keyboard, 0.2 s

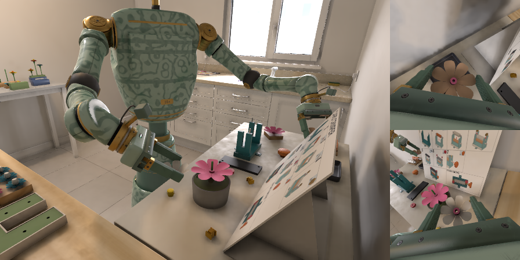R -36 269 437, 83 55 9, 11 1 -99, 70. L 465 304 730, 9 76 -65, -99 -2 -16, 98. Base. Camera 1281, 1 38 93, 100 -2 0

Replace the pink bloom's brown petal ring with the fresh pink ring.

R> x1 L> d5 f33 w3 i1 q1 x2
